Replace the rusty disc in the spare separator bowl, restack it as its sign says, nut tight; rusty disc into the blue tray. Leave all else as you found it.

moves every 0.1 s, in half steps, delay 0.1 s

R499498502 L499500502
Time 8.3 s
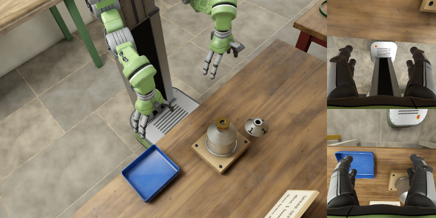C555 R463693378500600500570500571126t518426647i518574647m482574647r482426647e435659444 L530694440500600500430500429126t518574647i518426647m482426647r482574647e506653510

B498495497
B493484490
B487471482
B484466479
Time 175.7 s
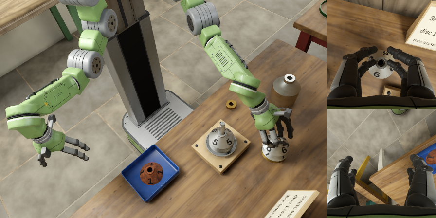C555 R386693346500600500599500511126t518426647i518574647m482574647r482426647e407654417 L571701358554576464445500417021t519520645i518483645m482479646r482522646e511646453

L439416513500492500500
L428424513502492501500
L426426513502492501500
L423426514500492500500
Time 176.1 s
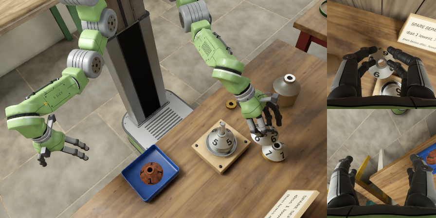C555 R386693346500600500599500511126t518426647i518574647m482574647r482426647e407654417 L556684360555576467449500414021t519520645i518483645m482479646r482522646e503645455

L419432514500492500500
L414442515502490501500
L407460517502490501500
L407480517500492500500
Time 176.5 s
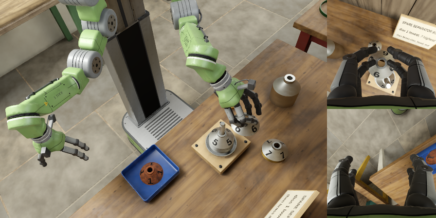C555 R386693346500600500599500511126t518426647i518574647m482574647r482426647e407654417 L538673363557577471455500411021t519520645i518483645m482479646r482522646e495642456

L421492515500494500500
L441496511
L470500509
L490500505
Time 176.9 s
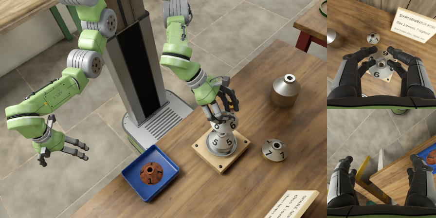C555 R386693346500600500599500511126t518426647i518574647m482574647r482426647e407654417 L525672365558576472457500410021t519520645i518483645m482479646r482522646e489642458

hold
hold
L501498503500498500500
hold
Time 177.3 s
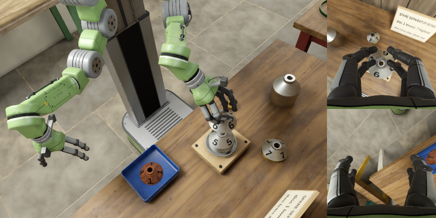C555 R386693346500600500599500511126t518426647i518574647m482574647r482426647e407654417 L526672365558577473457500409021t519520645i518483645m482479646r482522646e489642457

L499498504500500500500
hold
hold
L501498503
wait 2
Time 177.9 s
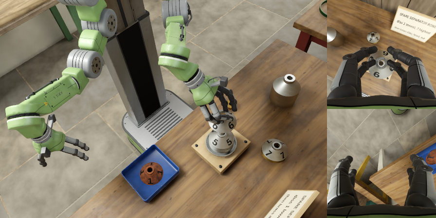C555 R386693346500600500599500511126t518426647i518574647m482574647r482426647e407654417 L525672365558577473457500409021t519520645i518483645m482479646r482522646e489642457

hold
L501520504
L501542503
L501552503
L499550502
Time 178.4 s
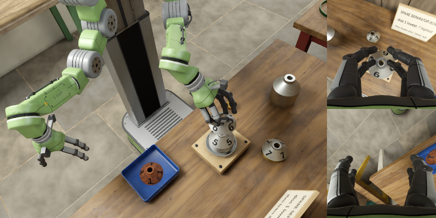C555 R386693346500600500599500511126t518426647i518574647m482574647r482426647e407654417 L526678365558577473458500409021t519520645i518483645m482479646r482522646e489645458

L499552504500500500500
L499552504
L499554504
L501554504
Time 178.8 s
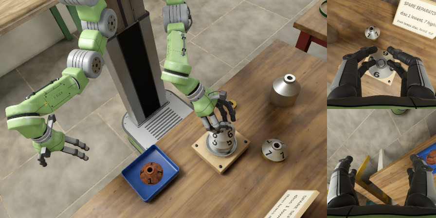C555 R386693346500600500599500511126t518426647i518574647m482574647r482426647e407654417 L525689365558577473458500409021t519520645i518483645m482479646r482522646e489649459

L501544504
L501530503
L499514502
hold
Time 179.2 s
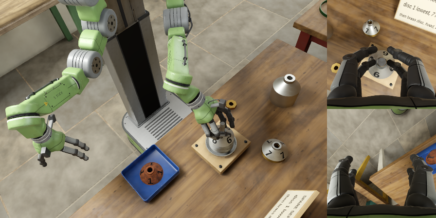C555 R386693346500600500599500511126t518426647i518574647m482574647r482426647e407654417 L526698365558577473458500409021t519520645i518483645m482479646r482522646e489652459

hold
hold
hold
hold
L501500503
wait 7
L501498503i500499500m500504499r500496499
L501496503t500505501i500495501m500499500r500501500
Lt500511502i500487502m500492501r500508501
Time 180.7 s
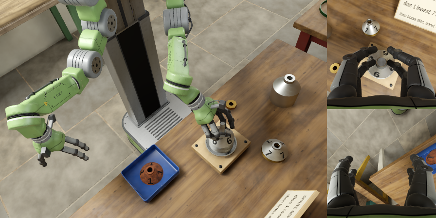C555 R386693346500600500599500511126t518426647i518574647m482574647r482426647e407654417 L526698365558577473458500409021t519520645i518483645m482479646r482522646e489652459

L501492503t500513502i500484502m500488501r500512501
L501474504m500489500
L501450504t500505500m500493500
L499422502
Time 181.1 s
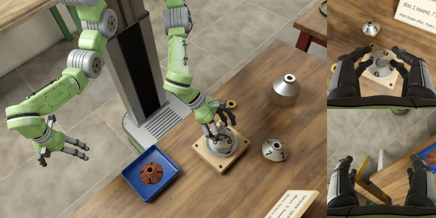C555 R386693346500600500599500511126t518426647i518574647m482574647r482426647e407654417 L526695365558577473458500409049t519533647i518468647m482468647r482532647e489650459

L506408502
L537416498500504500500
L570444492500506500500
L591484487500506500500
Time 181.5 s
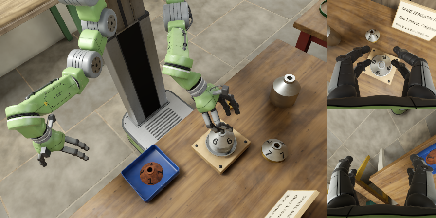C555 R386693346500600500599500511126t518426647i518574647m482574647r482426647e407654417 L531678364558577472456500410052t519534647i518466647m482466647r482533647e492645457

L598520487500506500500
L591550489500508500500
L581568492498508499500
L574578494498508499500
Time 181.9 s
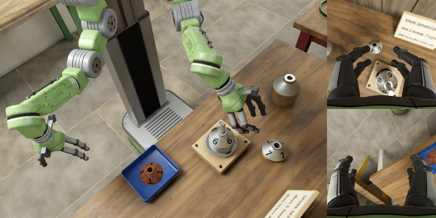C555 R386693346500600500599500511126t518426647i518574647m482574647r482426647e407654417 L550684361556577470451501413052t519534647i518466647m482466647r482533647e501646455

L570580492498508499500
L570582492498508499500
L568580492498508499500e537496483
L559568495498508499500e536490481
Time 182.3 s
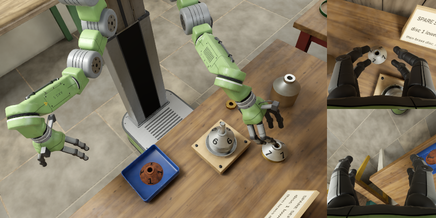C555 R386693346500600500599500511126t518426647i518574647m482574647r482426647e407654417 L566701358555577467447501415052t519534647i518466647m482466647r482533647e509647452

L546554497
L523530500497504501500
hold
hold
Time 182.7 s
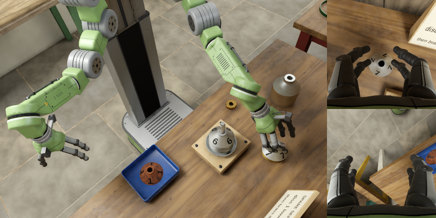C555 R386693346500600500599500511126t518426647i518574647m482574647r482426647e407654417 L574710357553577464444500417052t519534647i518466647m482466647r482533647e513645450

hold
hold
hold
L499514504t500495500i500505500m500505500r500494500
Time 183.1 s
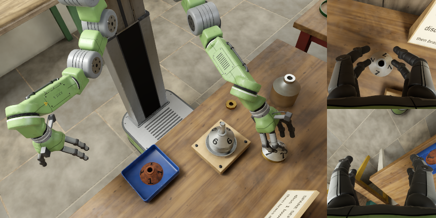C555 R386693346500600500599500511126t518426647i518574647m482574647r482426647e407654417 L574710357553577464444500417052t519534647i518466647m482466647r482533647e513646450

L496528505
L496530505t500495500i500505500m500505500
L499520504r500497499
L499510504t500494499i500508499m500508499r500492498
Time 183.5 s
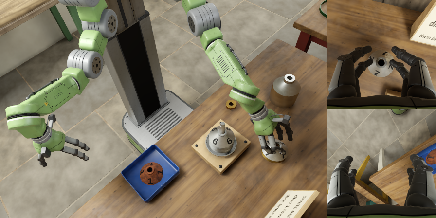C555 R386693346500600500599500511126t518426647i518574647m482574647r482426647e407654417 L573716357553577464444500417042t519529647i518471647m482471647r482528647e513646449

Lt500498499i500502499m500502499r500497499
Lt500499500i500501500m500501500r500501500
Lr500503501
Lt500498501i500502501m500502501r500499501
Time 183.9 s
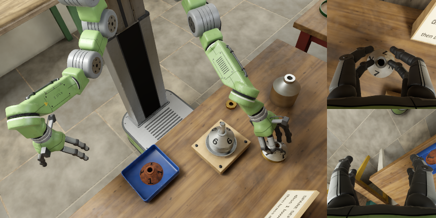C555 R386693346500600500599500511126t518426647i518574647m482574647r482426647e407654417 L573717357553577464444500417037t519527646i518474646m482474646r482526646e513646449

L501500504t500492500i500508500m500508500r500492500
Lt500491500i500509500m500509500r500491500
Lt500496499i500506499m500506499r500495499
Lt500499498i500504498m500507497r500493497
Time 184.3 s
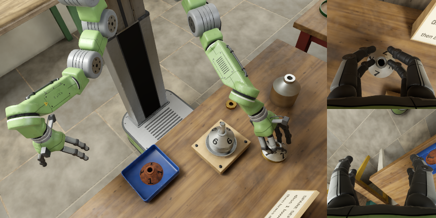C555 R386693346500600500599500511126t518426647i518574647m482574647r482426647e407654417 L573716357553577464444500417021t519519647i518481647m482477647r482523647e513646449

Lm500507497r500493497
hold
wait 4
L501494504
L499480504
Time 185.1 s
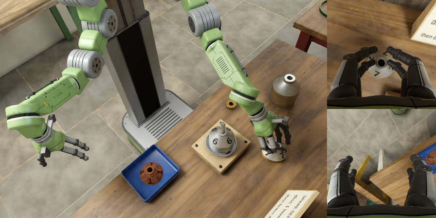C555 R386693346500600500599500511126t518426647i518574647m482574647r482426647e407654417 L573716357553577464444500417019t519519645i518484645m482478646r482522646e513646449

L497452503501498498500
L490428505
L472412507500496500500
L454410512500494500500
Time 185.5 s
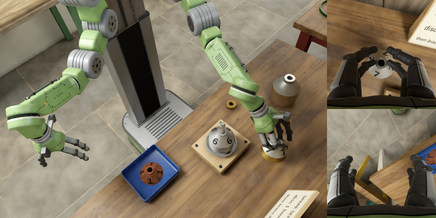C555 R386693346500600500599500511126t518426647i518574647m482574647r482426647e407654417 L572706358554577465445501417019t519519645i518484645m482479646r482521646e511646452

L439412513500492500500
L430420512500492500500
L428422513500492500500
L426422513500492500500
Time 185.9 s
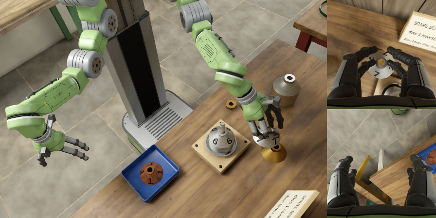C555 R386693346500600500599500511126t518426647i518574647m482574647r482426647e407654417 L558688360556576467449500414019t519519645i518484645m482479646r482521646e503644456

L421428515502492501500
L414438515502492501500
L407458517502492501500
L405478518500492500500
